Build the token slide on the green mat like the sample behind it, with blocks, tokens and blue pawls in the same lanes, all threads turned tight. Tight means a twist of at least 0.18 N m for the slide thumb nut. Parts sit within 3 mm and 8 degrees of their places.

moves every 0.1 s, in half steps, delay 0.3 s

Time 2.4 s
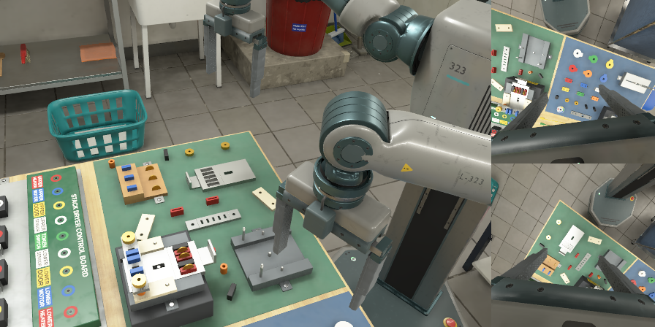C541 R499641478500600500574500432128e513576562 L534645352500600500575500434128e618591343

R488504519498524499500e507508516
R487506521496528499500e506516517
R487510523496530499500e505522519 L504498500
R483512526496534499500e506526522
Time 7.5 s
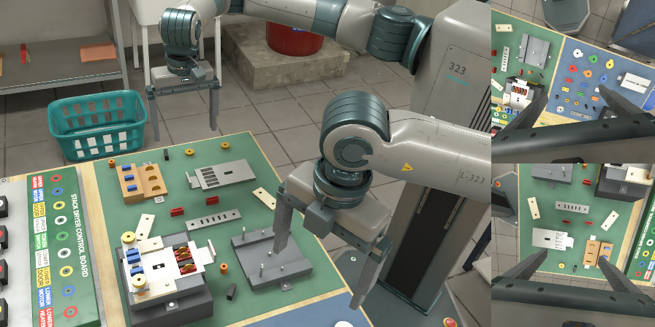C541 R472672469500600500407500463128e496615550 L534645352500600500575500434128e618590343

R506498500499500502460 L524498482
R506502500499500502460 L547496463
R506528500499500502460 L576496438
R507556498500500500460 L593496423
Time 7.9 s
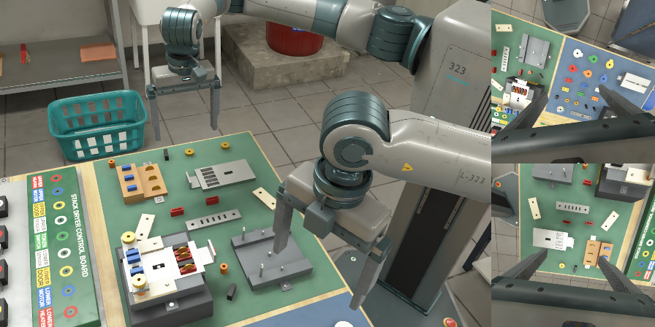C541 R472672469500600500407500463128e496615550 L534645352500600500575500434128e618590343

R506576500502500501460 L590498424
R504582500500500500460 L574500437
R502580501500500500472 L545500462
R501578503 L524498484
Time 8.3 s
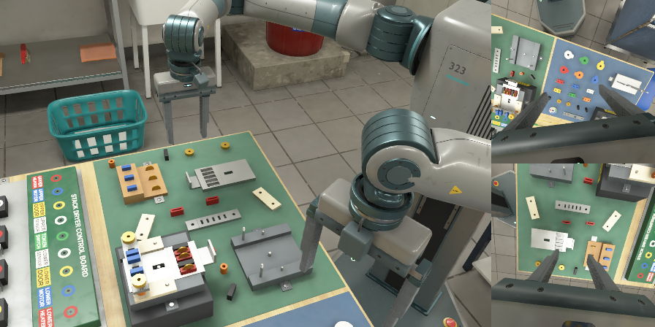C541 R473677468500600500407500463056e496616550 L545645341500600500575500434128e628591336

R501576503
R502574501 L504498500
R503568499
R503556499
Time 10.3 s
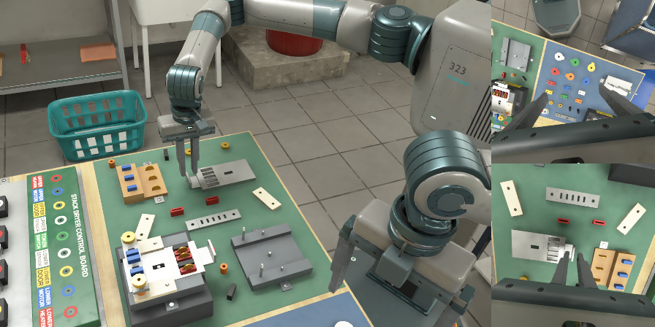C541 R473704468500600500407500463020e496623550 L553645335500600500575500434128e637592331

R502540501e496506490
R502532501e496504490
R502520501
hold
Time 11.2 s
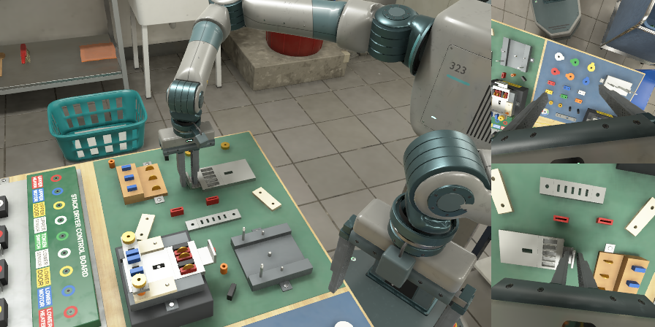C541 R472714469500600500407500463020e495624548 L553645335500600500575500434128e637592331

hold
R504500501500500500500
R504490501
R504470500500498500500
R513446494500488500500
R530426484500470500500
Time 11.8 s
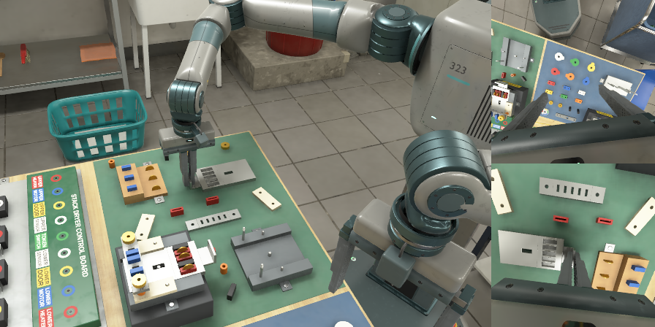C541 R472714469500600500407500464006e495624548 L553645335500600500575500434128e637592331

R550426472503450499500
R562442464503436499500
R567460460503428497500
R567472460503424497500
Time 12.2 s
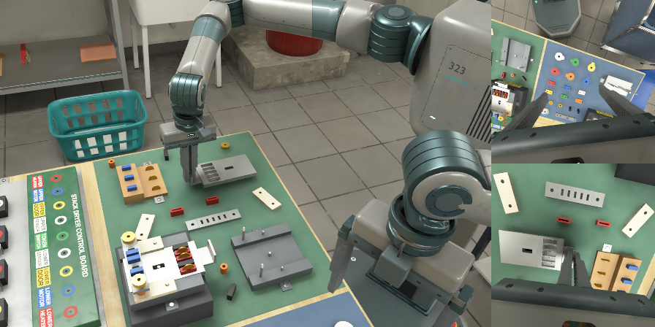C541 R474708468499600499409499458006e496623550 L553645335500600500575500434128e637592331

R569474461503422497500
R570474459503422499500e482494454
R570474459503424499500e481492450
R570476459503424497500e480490447
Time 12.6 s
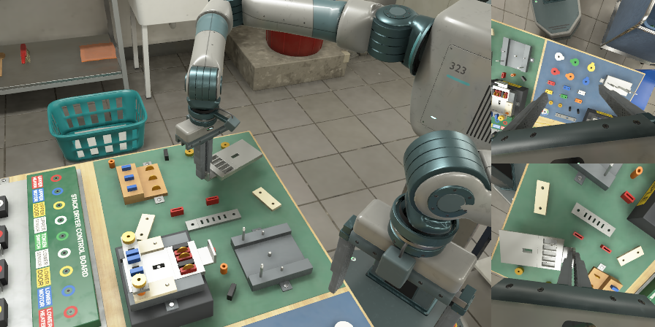C541 R484700462499600500432499426006e494622546 L553645335500600500575500434128e637592331

R570476459505424498500
R570476459505424498500
R569474461505424498500
R571474462505424498500
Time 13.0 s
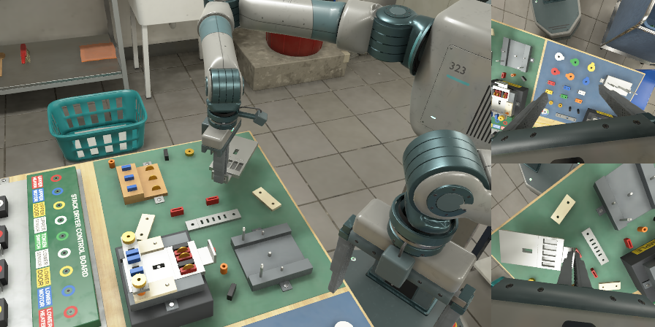C541 R495697455498600500472500404006e492621540 L553645335500600500575500434128e637592331

R571476462504424500500
R572476460504424500500
R570476459505424498500
R568474458505424498500e486488421
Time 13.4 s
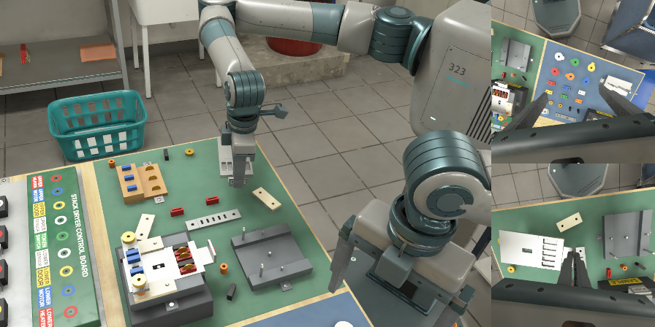C541 R505694449499600501511501401006e489620530 L553645335500600500575500434128e637592331

R569474461505424498500e488484418
R569476461505424498500
R569476461504424500500
R568474458504422500500
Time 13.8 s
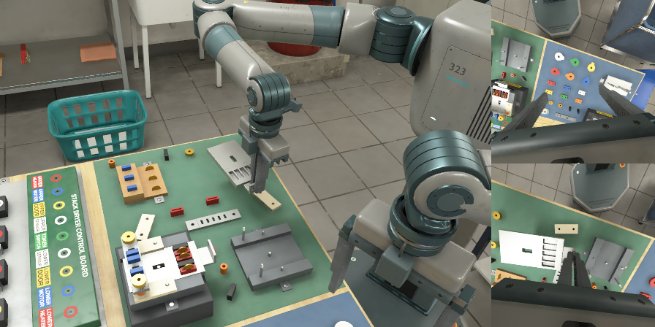C541 R517690441499600502557503418006e487620518 L553645335500600500575500434128e637592331

R570476459504422500500
R570476459504424500500
R569480461504424500500e507488406
R569484461503424499500e510490409 Le497498503
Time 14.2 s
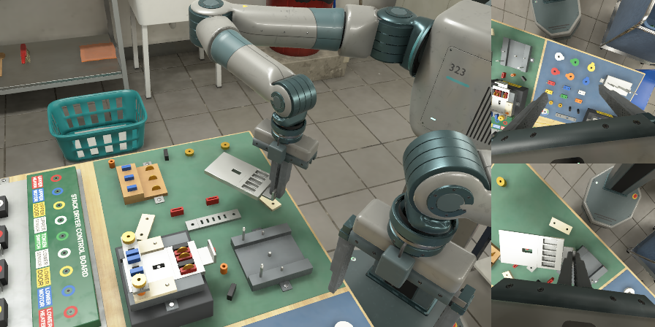C541 R529686435499600503587503451006e486618505 L553645335500600500575500434128e637592331

R565498461503428499500e513498413 Le497496501
R562512464503434499500e513506417
R552536471502444501500
R539554477502456501500
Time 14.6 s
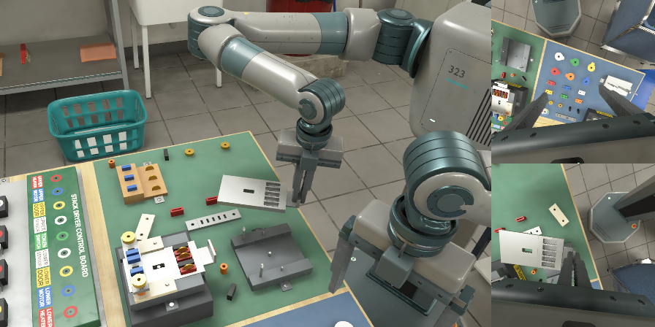C541 R540684428499600505600502495006e487616490 L553645335500600500575500433128e637593331

R526566484501472503500
R514574493499484502500
R507572498
R504562501
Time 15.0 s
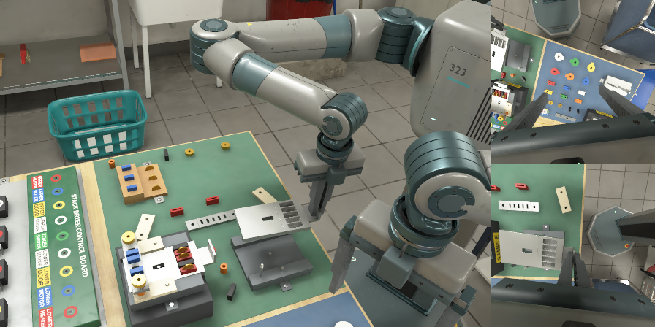C541 R549688422498600506595500530006e489619477 L553645335500600500575500434128e637591331

R502548501
R502532501
R500518500
R502508501
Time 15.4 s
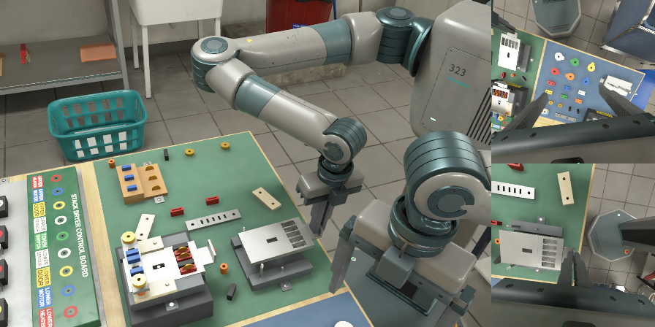C541 R551701421498600506593499537006e490627475 L553645335500600500575500434128e637591331

R502502501
hold
hold
R502496501499500504500
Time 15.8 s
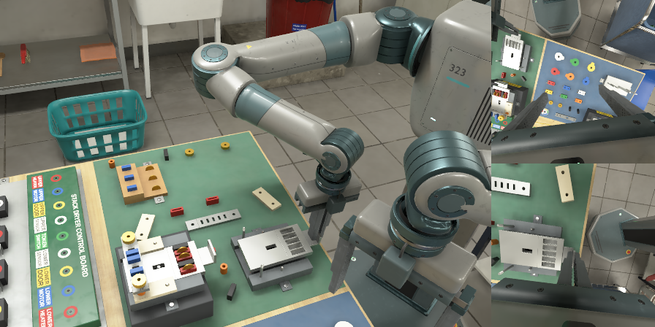C541 R551706421498600506593499536006e491631475 L553645335500600500575500434128e637591331

hold
hold
hold
hold
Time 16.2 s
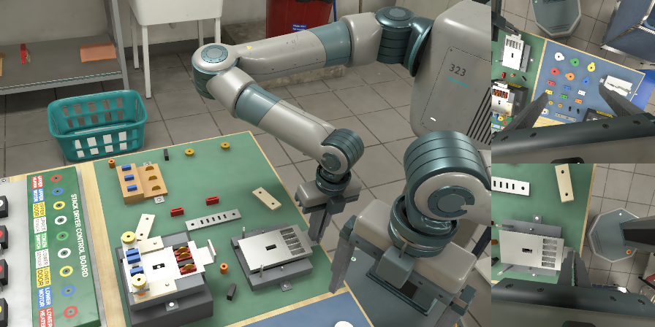C541 R551706421498600506593500536006e491631475 L553645335500600500575500434128e637591331

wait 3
R500496500497498503500
R499500502
R499504504
R500506504
R501506503
R503502499
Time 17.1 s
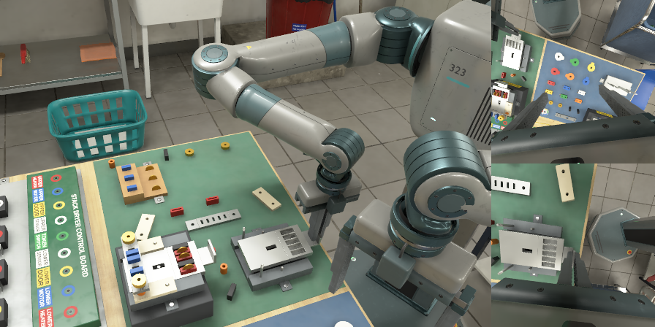C541 R551706421498600505593501537006e491631475 L553645335500600500575500434128e637591331

R504500495
R504498495497500503500
R501498496495500502500
R500498500491500501500
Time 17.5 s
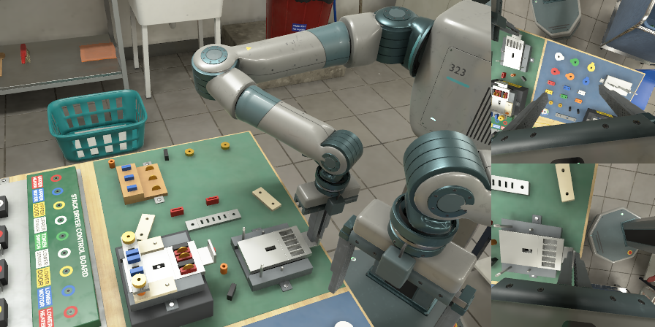C541 R550708422498600505593501537006e491632476 L553645335500600500575500434128e637591331

R499500502490500498500
R501502503
R501504503
R502506501
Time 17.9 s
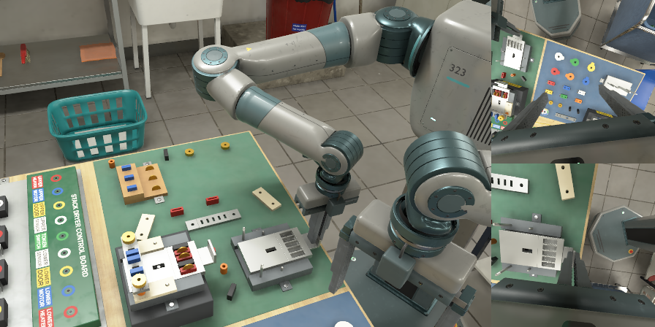C541 R551708421498600503593501537006e490633476 L553645335500600500575500434128e637591331

R502506501
R502506501
R501504503
hold
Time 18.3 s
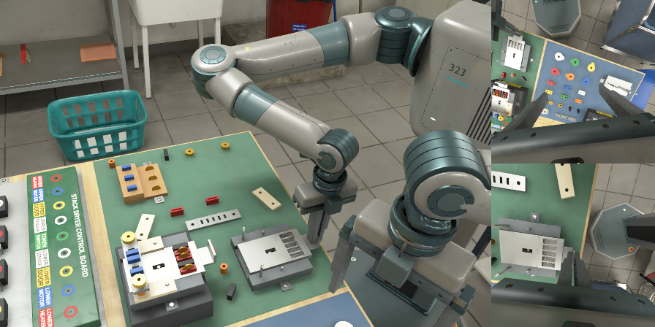C541 R550710421500600500593501537006e490634479 L553645335500600500575500434128e637591331

hold
R502500501500500500512
hold
hold
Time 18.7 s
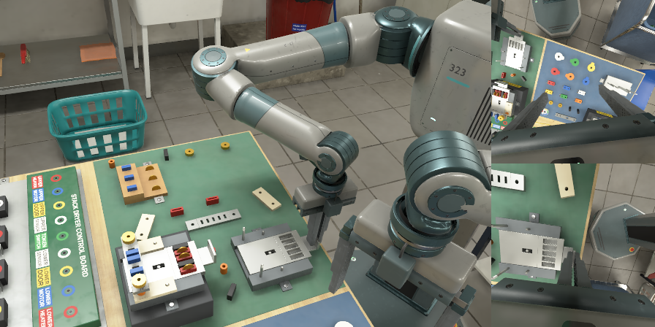C541 R551711421499600500593501537006e490635479 L553645335500600500575500434128e637591331

hold
R502498501
R502478501
R499450502500502500500
R490424515500516500500e492448516
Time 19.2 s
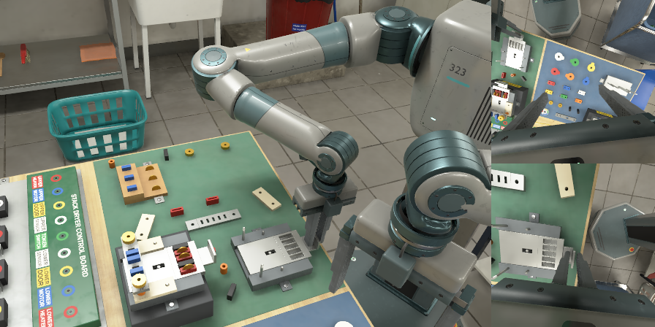C541 R551711421499600500593501537018e490635479 L553645335500600500575500434128e637591331

R476416533500532500500
R460442557500556500500
R446480576500572500500
R436510584500584500500
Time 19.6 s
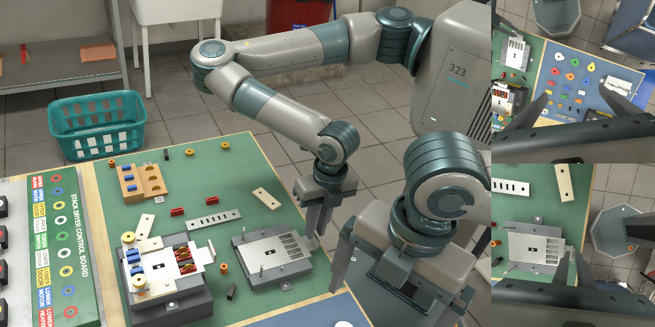C541 R550705422499600500594501535018e489631480 L553645335500600500575500433128e637591331

R431522587500588500500
R432524589500590500500
R432524589500590500500e509504639
R436526584500584500500e515502631
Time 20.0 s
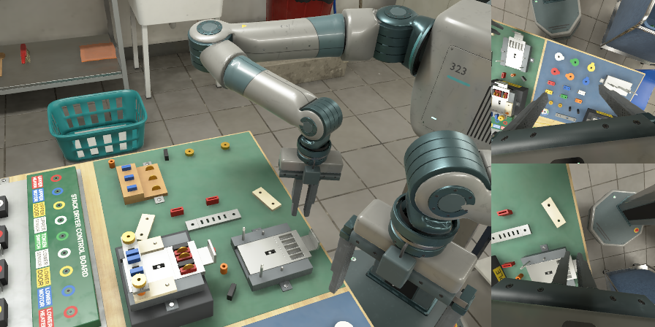C541 R540699434499600499600501493018e486627496 L553645335500600500575500434128e637591331

R442526576500578500500e518500617
R454528561500562500500e518502589
R466526547500548500500
R480520529500530500500
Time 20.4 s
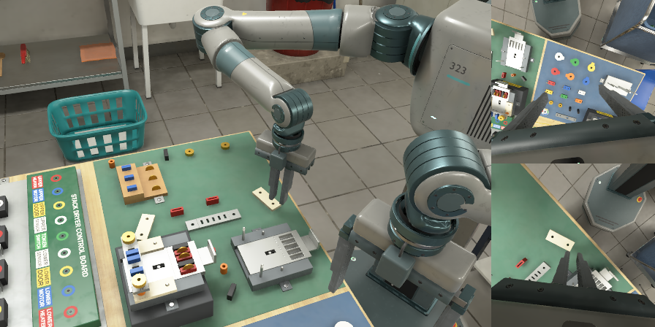C541 R529704448500600499583500445018e487628520 L553645335500600500575500434128e637591331

R490514515
R498508506502506501500
hold
hold
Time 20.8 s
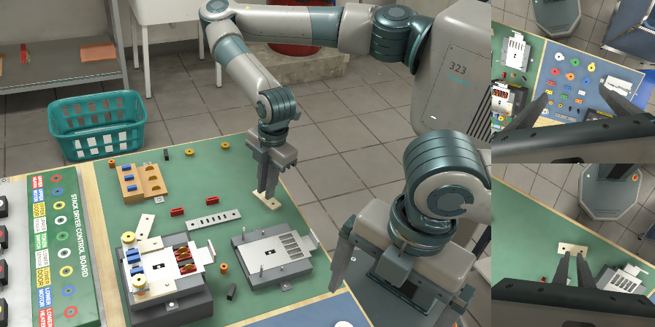C541 R523708456500600499565500424018e490628533 L553645335500600500575500434128e637591331

R502498501
hold
hold
hold
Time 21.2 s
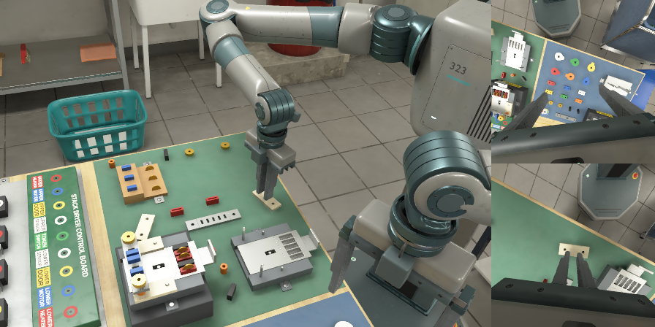C541 R522709456500600500564500423018e490629534 L553645335500600500575500434128e637591331

R506502502500500500540
R509506504498500499540
R511510504498500499540
R512512507500500500540
R510522506500500500535
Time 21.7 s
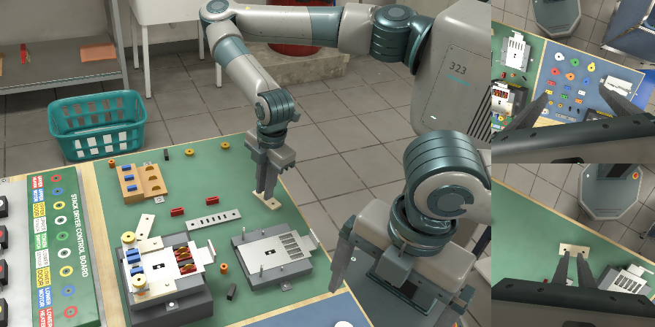C541 R522709456500600500564500424035e490629534 L553645335500600500575500434128e637591331

R509528504
R506524502
hold
hold
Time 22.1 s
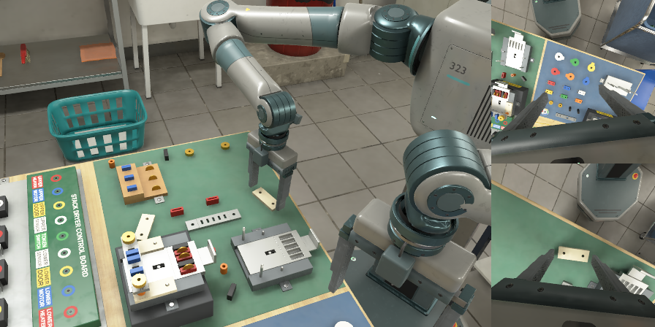C541 R524712457500600500564500424094e491630534 L553645335500600500575500434128e637591331

hold
hold
R504498500499500502460
R504498500500500500460
R504498501500500500460
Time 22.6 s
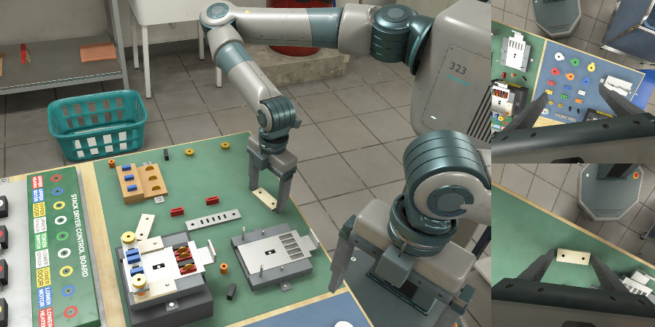C541 R524715458500600500564500424094e491631534 L553645335500600500575500434128e637591331

R502498501500500500490
R501484498500502500490
R501460496500504500490
R502438479500518500500
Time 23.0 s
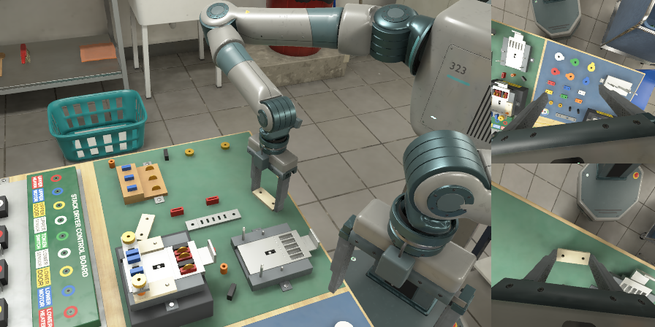C541 R524715457500600500564499424080e491631534 L553645335500600500575500434128e637591331

R504430452502542501500
R504436424502566501500e476486413
R505454407502580501500e476494398
R503468400500586500500e482500394
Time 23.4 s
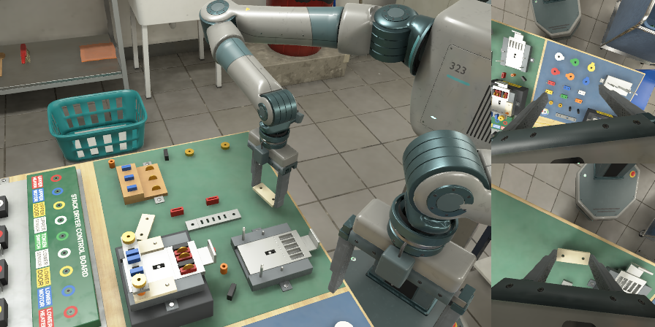C541 R524709456500600499560499420080e491630534 L553645335500600500575500434128e637591331

R503476400500588500500e487504398
R503478400497590501500e492500396
R505476401497590501500e496500395
R505478401499590502500
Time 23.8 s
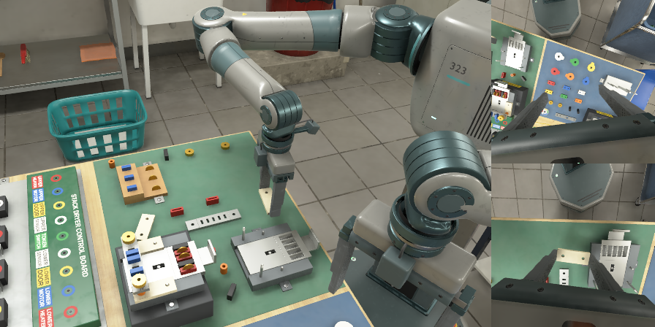C541 R524701441500600500519500402080e487628519 L553645335500600500575500434128e637591331

R503478400500590500500
R503478400500590500500
R501478399497590501500
R504480403497586501500
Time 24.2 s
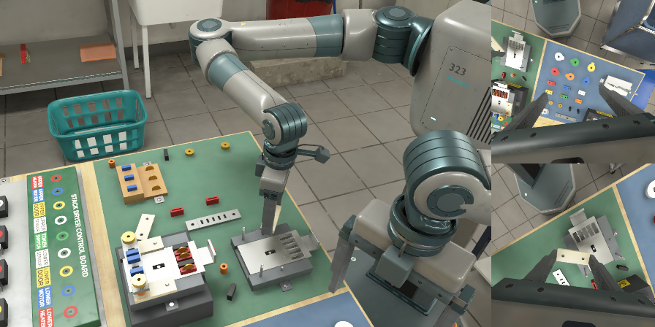C541 R525698424500600500468500405080e486628502 L553645335500600500575500434128e637591331

R504484409497582501500
R503492422499570502500
R503500439499556502500
R502506458499540502500
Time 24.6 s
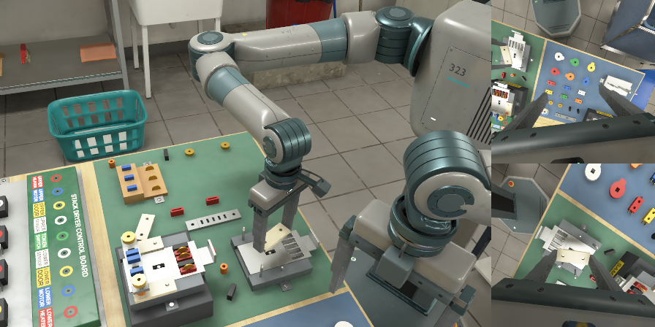C541 R525695408500600500425500433080e488629486 L553645335500600500575500434128e637591331

R501510475497524501500
R501510487
R501506496498504499500
R503502499
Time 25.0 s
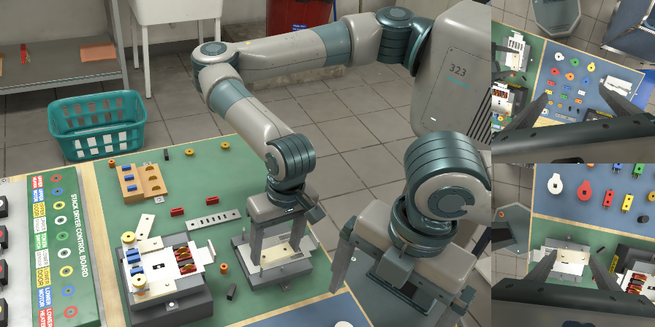C541 R525695397500600501408500460080e490629475 L553645335500600500575500434128e637591331

hold
hold
hold
hold
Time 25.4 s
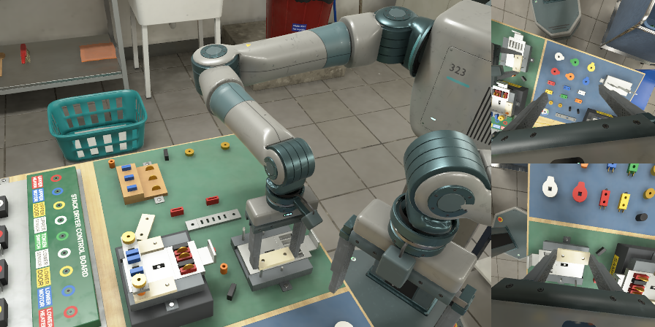C541 R525696396500600500407500463080e491631474 L553645335500600500575500434128e637591331

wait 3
R502500501
R501504503
R501510503
R503512503
R503512503
R503512503
R502512501
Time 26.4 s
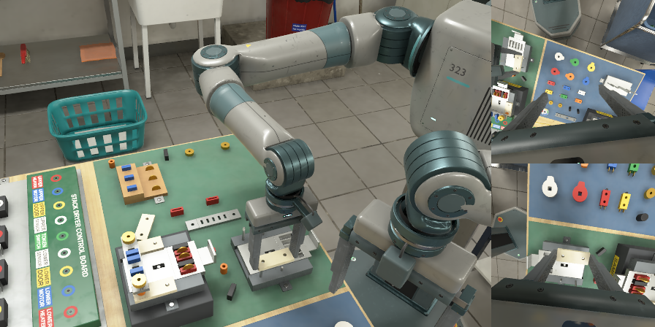C541 R525697396500600500407500463080e491631474 L553645335500600500575500434128e637591331

R502512501
R502510501
R502510501
R502514501
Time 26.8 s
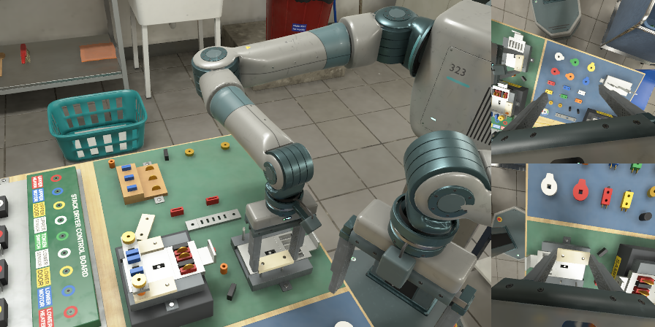C541 R525699396500600500407500463080e491632475 L553645335500600500575500434128e637591331

R502518501
R500500500500500500500
R502500501501500498500
hold
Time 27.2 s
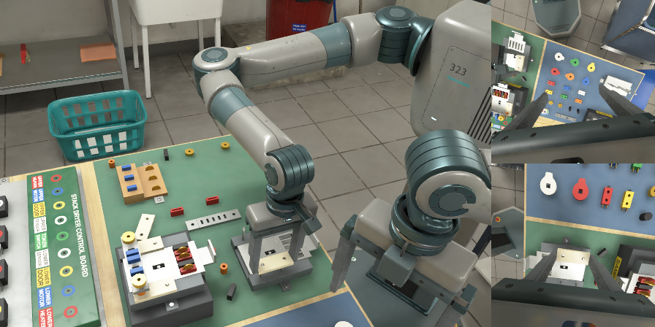C541 R525700396499600499407499463080e491633475 L553645335500600500575500434128e637591331

R502498501
hold
hold
hold
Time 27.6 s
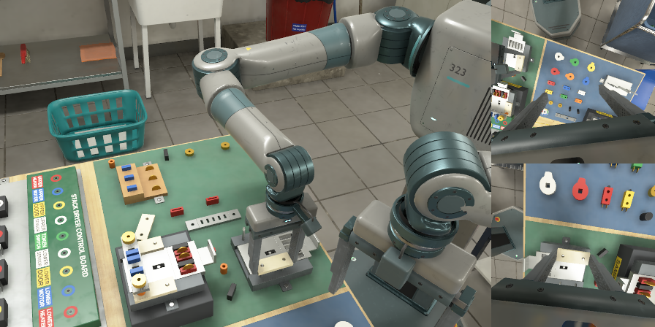C541 R525701396500600499407499463080e491633475 L553645335500600500575500434128e637591331

R502500501
R502504501
R504506501
R504510501
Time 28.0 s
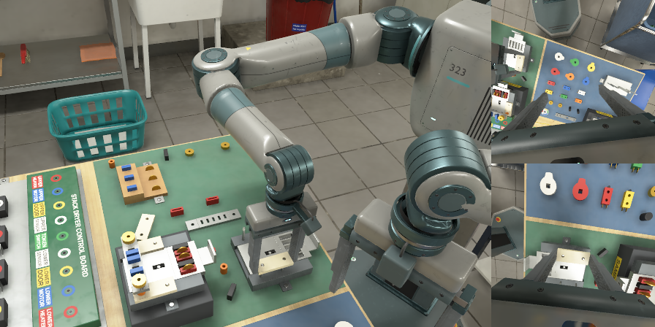C541 R525700396500600499407499463080e491633475 L553645335500600500575500434128e637591331

R504510501
R502512501
R502512501
R502512501
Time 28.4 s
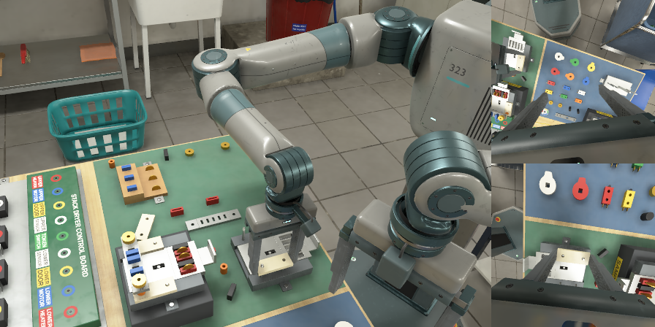C541 R525701396500600499407499463080e491634475 L553645335500600500575500434128e637591331

R502512501
R502512501
R502512501
R502512501
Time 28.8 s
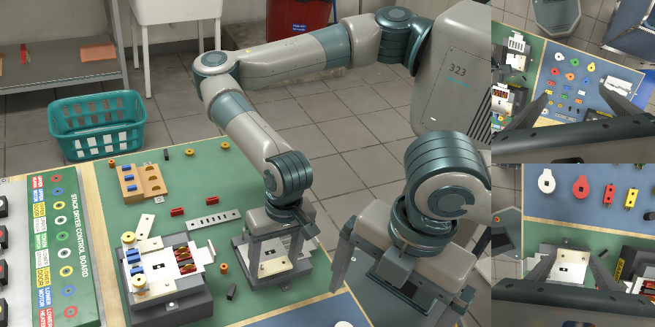C541 R525704396500600499407499463080e491635475 L553645335500600500575500434128e637591331

R502512501
R502512501
R502510501
hold
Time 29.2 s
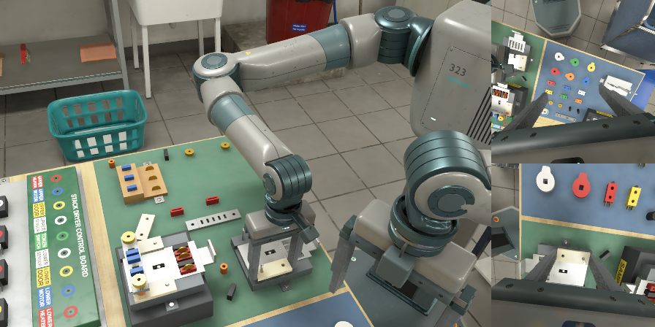C541 R525706396500600499407499463080e491636475 L553645335500600500575500434128e637591331

hold
hold
hold
hold
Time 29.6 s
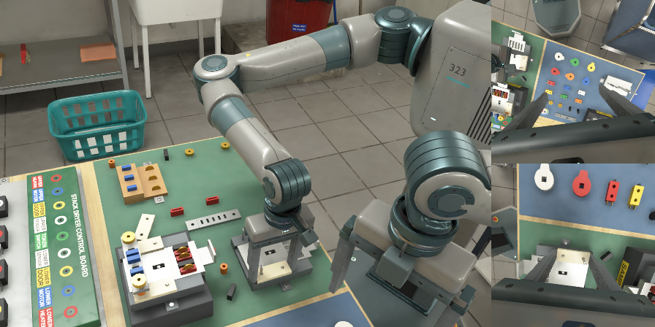C541 R525708396500600499407499463080e492637475 L553645335500600500575500434128e637591331

hold
R501498503
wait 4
R500498500502500501500
R501498498
hold
R501500496
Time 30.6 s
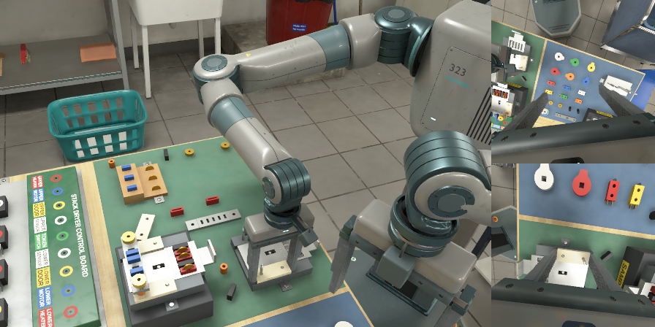C541 R525708397500600499407499463080e492637475 L553645335500600500575500434128e637591331

hold
hold
R502500501
hold
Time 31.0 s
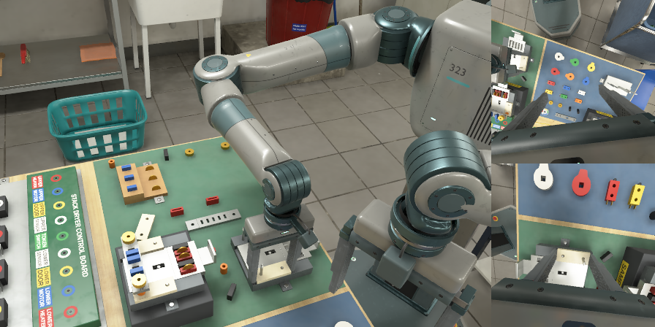C541 R524708396499600500407500463080e492637474 L553645335500600500575500434128e637591331

R501500503
hold
hold
hold
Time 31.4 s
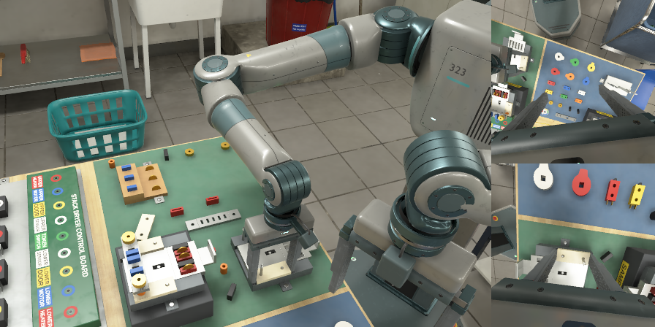C541 R524709396499600500407500463080e492637474 L553645335500600500575500434128e637591331

hold
hold
R501498503
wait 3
R502498501500500500515
hold
hold
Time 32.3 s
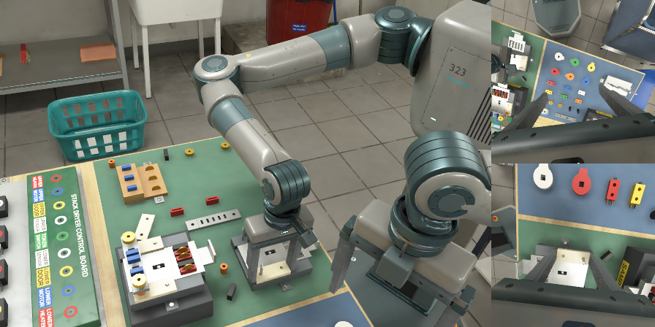C541 R524709397499600500407499463080e492637475 L553645335500600500575500434128e637591331

R502482501
R502458501
R502420501
R501386503
